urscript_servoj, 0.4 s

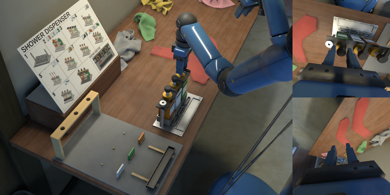R joints 39 -5 142 0 -112 0, 347 -436 1121, 33 -27 -90, 64 77 0, 32. L joints -39 29 74 0 -103 39, 487 -119 991, 0 0 -100, 0 100 0, 36. Torso joints 815. Base. Camera 137 928 1910, 31 -63 -71, -89 -45 1
servoj([0.6880, -0.0805, 2.4768, -0.0031, -1.9529, -0.0003]) # right
rq_move(169) # right
servoj([-0.6867, 0.5080, 1.2863, 0.0055, -1.7932, 0.6851]) # left
rq_move(156) # left
set_torso([0.815])
set_base([0.000, 0.000, 0.0000])

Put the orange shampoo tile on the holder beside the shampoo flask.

servoj([0.6854, -0.0825, 2.4795, -0.0049, -1.9530, 0.0011]) # right
servoj([-0.6566, 0.4549, 1.5659, -0.0464, -1.9644, 0.6346]) # left
rq_move(97) # left
set_base([0.000, 0.000, -0.0004])
